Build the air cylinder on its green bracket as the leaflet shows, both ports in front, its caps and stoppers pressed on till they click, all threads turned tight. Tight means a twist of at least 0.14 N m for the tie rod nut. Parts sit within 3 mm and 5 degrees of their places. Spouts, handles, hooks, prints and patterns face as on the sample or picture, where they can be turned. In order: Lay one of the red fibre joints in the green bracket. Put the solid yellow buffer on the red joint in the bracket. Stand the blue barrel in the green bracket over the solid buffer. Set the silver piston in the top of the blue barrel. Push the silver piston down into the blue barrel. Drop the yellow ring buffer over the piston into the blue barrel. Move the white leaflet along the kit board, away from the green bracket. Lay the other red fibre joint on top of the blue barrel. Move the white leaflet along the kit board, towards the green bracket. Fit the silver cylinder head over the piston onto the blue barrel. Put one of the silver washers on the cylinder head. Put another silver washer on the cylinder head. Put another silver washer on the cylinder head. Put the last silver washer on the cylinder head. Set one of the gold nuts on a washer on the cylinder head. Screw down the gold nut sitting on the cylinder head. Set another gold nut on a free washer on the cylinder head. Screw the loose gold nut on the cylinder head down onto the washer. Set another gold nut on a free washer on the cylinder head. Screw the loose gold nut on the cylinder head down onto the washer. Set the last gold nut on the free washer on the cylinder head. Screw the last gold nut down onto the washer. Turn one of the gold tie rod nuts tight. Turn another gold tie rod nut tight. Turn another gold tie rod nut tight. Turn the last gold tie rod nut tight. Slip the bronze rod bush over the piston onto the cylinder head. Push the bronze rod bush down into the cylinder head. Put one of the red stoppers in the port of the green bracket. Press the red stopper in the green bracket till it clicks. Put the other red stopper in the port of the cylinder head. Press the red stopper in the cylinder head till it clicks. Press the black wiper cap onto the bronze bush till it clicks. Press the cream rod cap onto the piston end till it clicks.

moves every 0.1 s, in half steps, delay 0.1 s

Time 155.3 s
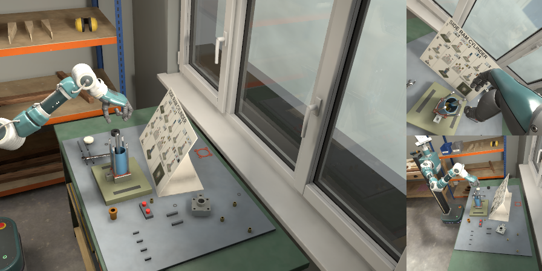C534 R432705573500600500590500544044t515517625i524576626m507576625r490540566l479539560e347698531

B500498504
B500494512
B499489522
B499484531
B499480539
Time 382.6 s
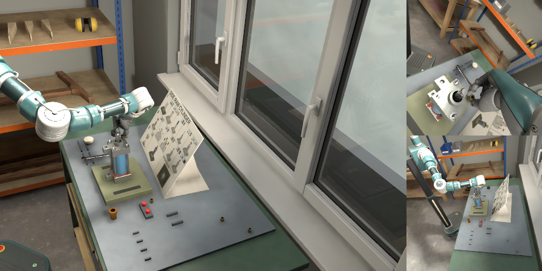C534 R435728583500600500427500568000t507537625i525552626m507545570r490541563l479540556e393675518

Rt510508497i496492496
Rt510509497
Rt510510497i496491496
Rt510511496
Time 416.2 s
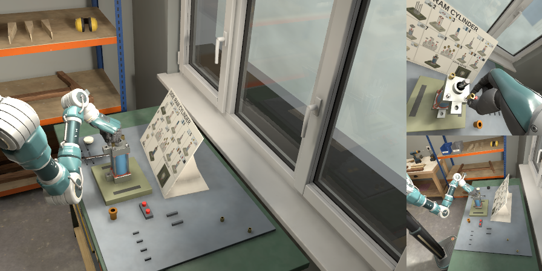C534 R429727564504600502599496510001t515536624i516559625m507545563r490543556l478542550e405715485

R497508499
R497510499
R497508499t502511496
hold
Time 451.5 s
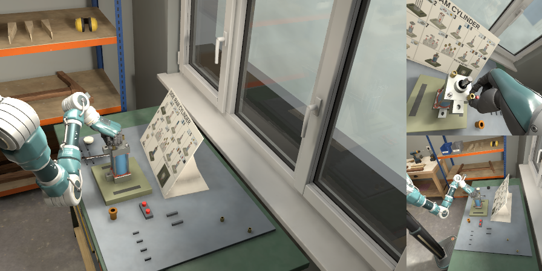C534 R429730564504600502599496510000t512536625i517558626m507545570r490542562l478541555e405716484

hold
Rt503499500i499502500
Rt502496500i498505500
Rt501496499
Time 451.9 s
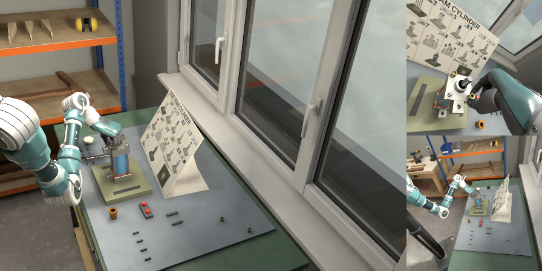C534 R429730564504600501599496510004t515534625i516561626m507545570r490542562l478541555e405716484

Rt496498499i503502499
Rt491501500i508499500
Rt489504500i511496500
R497500499t492506500i508494500
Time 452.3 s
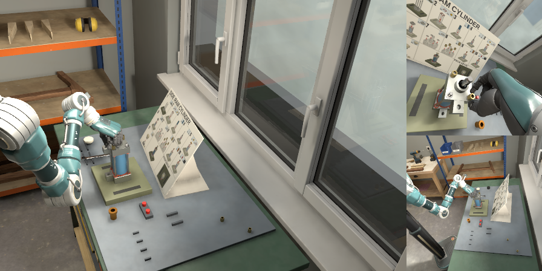C534 R429730564504600502599496510005t507533625i523561626m507545570r490542562l478541555e405716484

Rt498508499i502493499
Rt506510499i497490498
Rt510512498i495488496
Rt511507499i496492497
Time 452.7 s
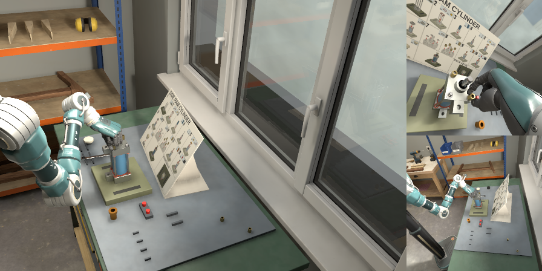C534 R429730564504600502599496510000t506541624i525555625m507545570r490542562l478541555e405716484

Ri496492497
hold
Rt509508497i496491496
Rt509509497
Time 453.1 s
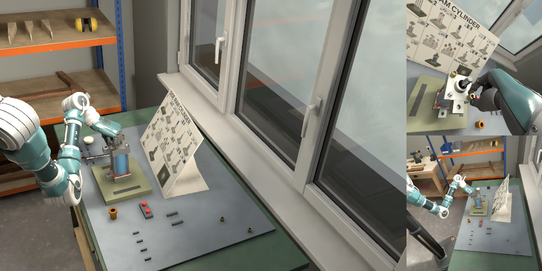C534 R429730564504600502599496510000t509539625i522557626m507545570r490542562l478541555e405716484

Rt510510496i497489495
Ri497489496
Rt509512496
hold
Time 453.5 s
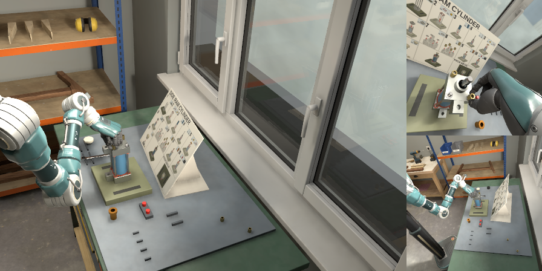C534 R429730564504600501599496510001t513536625i517558626m507545570r490542562l478541555e405716484

Rt503500500i499501500
Rt502497500i499504500
Rt501496500i499505500
Rt499497500i502503500
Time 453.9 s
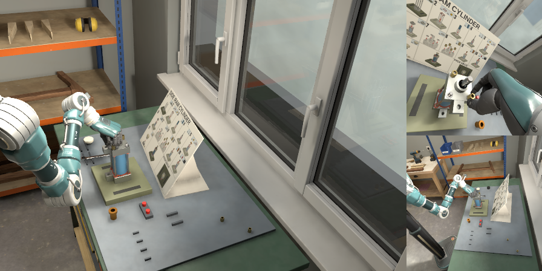C534 R429730564504600501599496510005t515533625i515562626m507545570r490542562l478541555e405716484

Rt493499500i506500500
Rt489503500i510497500
Rt489506500i510495500
Rt495507499i505494499
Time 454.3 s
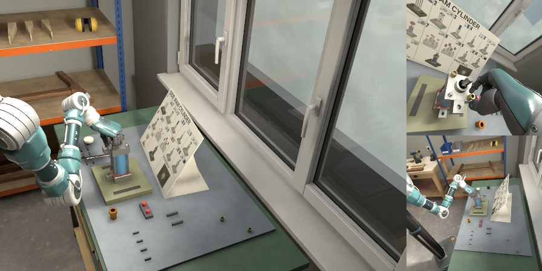C534 R429730564504600502599496510004t505534625i525560626m507545570r490542562l478541555e405716484

Rt504510498i499491498
Rt510512498i495488497
Rt510510498i495488497
Rt510506499i496492497
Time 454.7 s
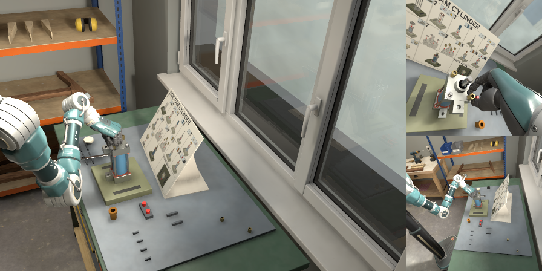C534 R429730564504600502599496510000t506541624i525555626m507545570r490542562l478541555e405716484

Ri496492497
Rt510507498i496492496
Rt510509497i496491496
Rt510510496
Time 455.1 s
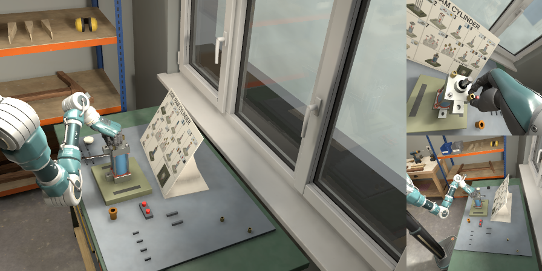C534 R429730564504600502599496510000t509538625i521557626m507545570r490542562l478541555e405716484

Rt510511496i497489496
hold
hold
hold
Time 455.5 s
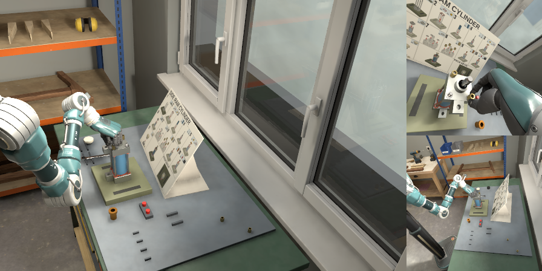C534 R429730564504600502599496510001t513536625i517558626m507545570r490542562l478541555e405716484

Rt503498500i499503500
Rt503495500i499505500
Rt501496499
Rt495498499i504502499
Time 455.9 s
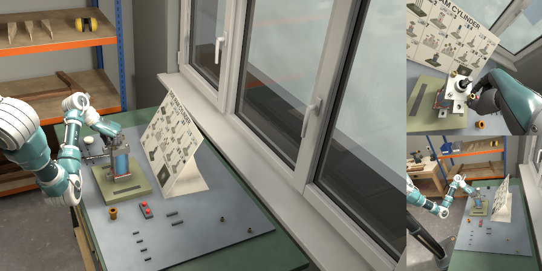C534 R429730564504600501599496510007t516532625i516562626m507545570r490542562l478541555e405716484

Rt490502500i509498500
Rt488505500i510495500
Rt492507500i507494500
Rt500508500i501493499
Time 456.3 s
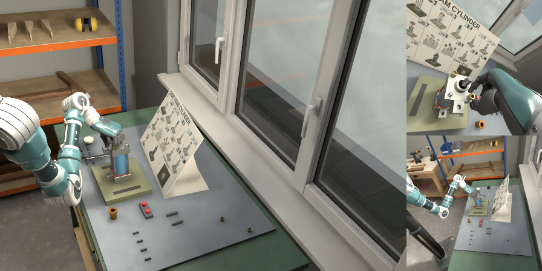C534 R429730564504600502599496510001t503536625i526558626m507545570r490542562l478541555e405716484

Rt507511499i496490497
Rt510512498i494488496
Rt511506499i496492498
Rt510506499
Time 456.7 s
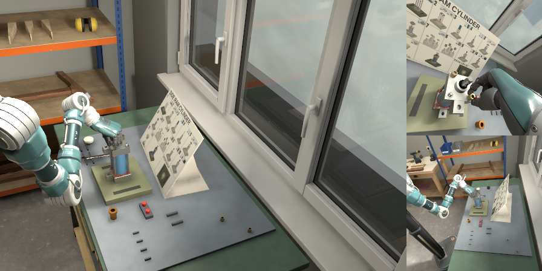C534 R429730564504600502599496510000t507540625i523556626m507545570r490542562l478541555e405716484

Rt510507498i497492497
Rt509509497i496491496
Rt509510496i496490495
Rt509511496
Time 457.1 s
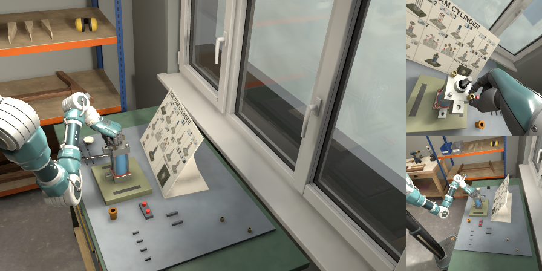C534 R429730564504600502599496510000t510537625i519558626m507545570r490542562l478541555e405716484

Ri498489496
Rt508513496i499488496
hold
Rt503499500i500501500
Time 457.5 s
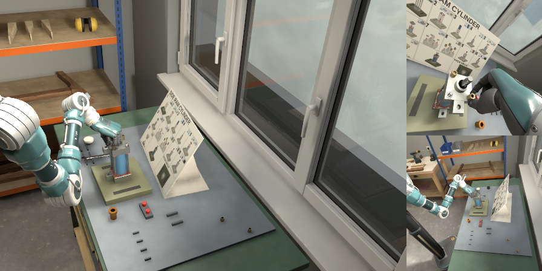C534 R429730564504600501599496510001t514536625i516559626m507545570r490542562l478541555e405716484

Rt502496500i500504500
Rt501496499i499505499
Rt497498499i502503499
Rt492500500i507500500
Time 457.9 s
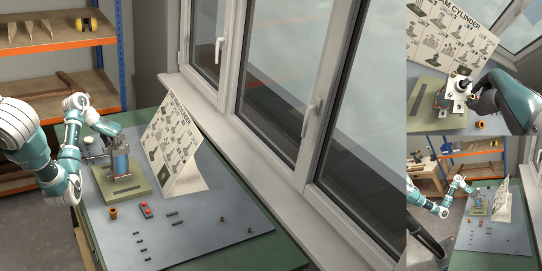C534 R429730564504600502599496510007t515532624i516563625m507545570r490542562l478541555e405716484

Rt489504500i511496500
Rt490506500i509494500
Rt496507500i503493500
R497500499t504510499i497491498
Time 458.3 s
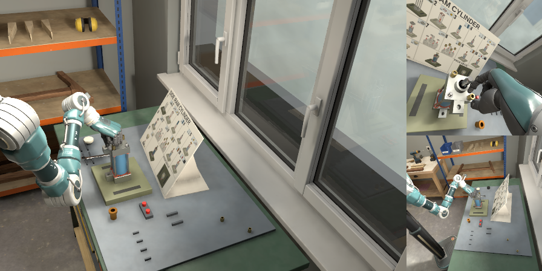C534 R429730564504600502599496510000t503537625i527558625m507545570r490542562l478541555e405716484

Rt510512498i495488497
Rt511507499i495491498
Ri496492498
Rt510507498i497492496
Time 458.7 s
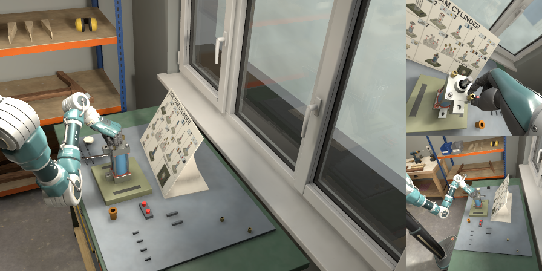C534 R429730564504600502599496510000t507539625i523556626m507545570r490542562l478541555e405716484

Ri497491496
Rt510509497
Rt510510496i497490495
Rt510511496i497489496
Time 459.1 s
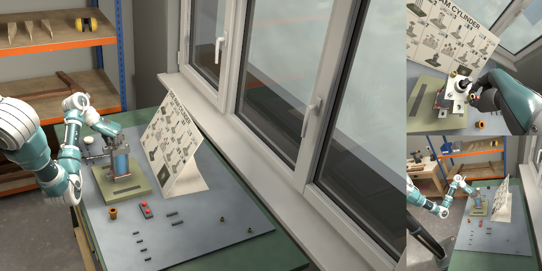C534 R429730564504600501599496510000t510537625i520557626m507545570r490542562l478541555e405716484

Rt509512496
Ri499488496
Rt504500500i499501500
Rt502497500i499503500
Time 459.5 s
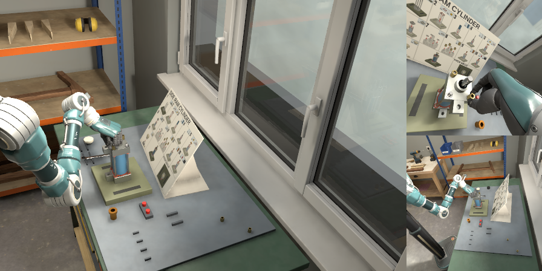C534 R429730564504600501599496510002t514535625i516559626m507545570r490542562l478541555e405716484

Rt501496499i499505499
Rt499497499i501503499
Rt494499500i505501500
Rt490503500i510498500
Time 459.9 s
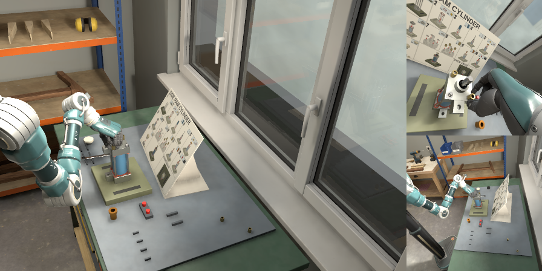C534 R429731564504600501599496510008t513532624i517563625m507545570r490542562l478541555e405716484

Rt489506500i510495500
Rt494507500i506494500
Rt502508499i500492499
Rt508511498i495489497
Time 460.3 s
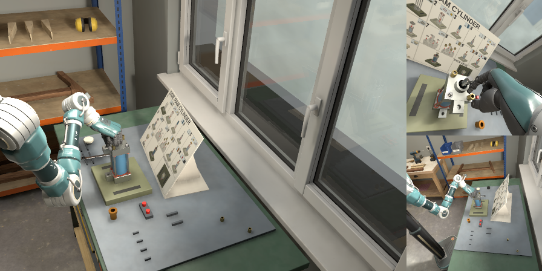C534 R429730564504600502599496510000t504539625i527556625m507545570r490542562l478541555e405716484

Rt510511498i495488496
Rt510506499i496492497
hold
Rt510507498i496492497
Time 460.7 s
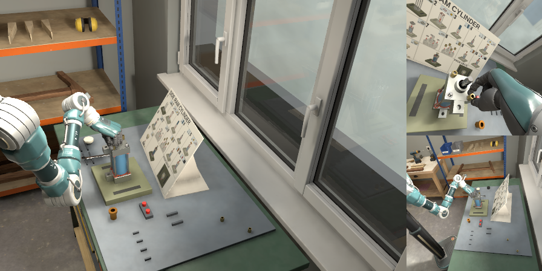C534 R429730564504600502599496510000t507539625i523556626m507545570r490542562l478541555e405716484

Rt510509497i496491496
Ri496490496
Rt510511496
Ri498489496
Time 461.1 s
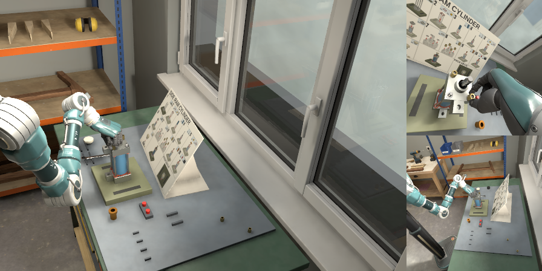C534 R429730564504600502599496510000t511537625i519558626m507545570r490542562l478541555e405716484

hold
Ri500488496
Rt503499500i499502500
Rt503496500i499505500
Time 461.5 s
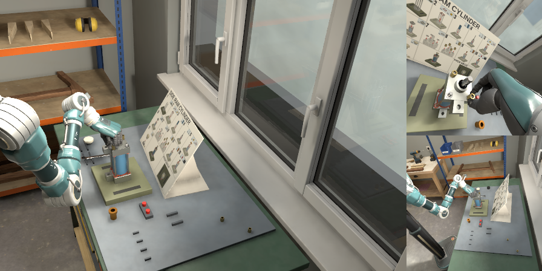C534 R429730564504600502599496510002t514535625i516559626m507545570r490542562l478541555e405716484

Rt501496499
Rt496498499i503503499
Rt491501500i508499500
Rt488505500i510496500
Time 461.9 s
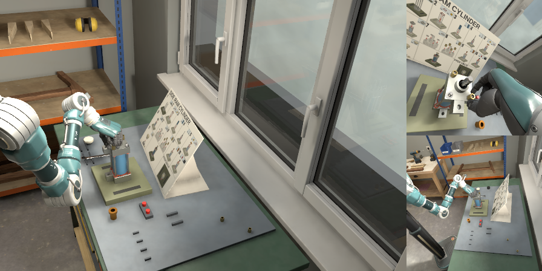C534 R429731564504600502599496510007t511532624i519563625m507545570r490542562l478541555e405716484

Rt492506500i508494500
Rt498508500i502493499
Rt506510499i497490498
Rt510512498i495488497
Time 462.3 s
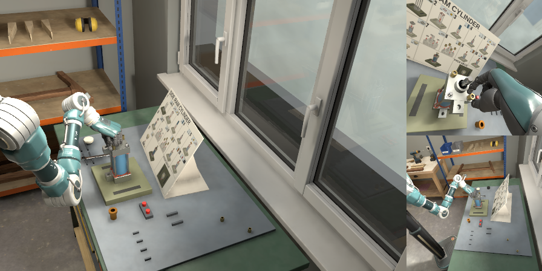C534 R429730564504600502599496510000t505540625i526555625m507545570r490542562l478541555e405716484

Rt511507499i496492498
Ri496492497
Rt510507498
Ri496491496
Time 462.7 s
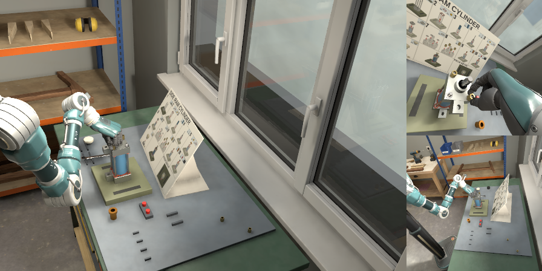C534 R429730564504600502599496510000t508539625i523556626m507545570r490542562l478541555e405716484

Rt509509496
Rt510510496i497490495
Rt509512496i497489496
Rt509512496
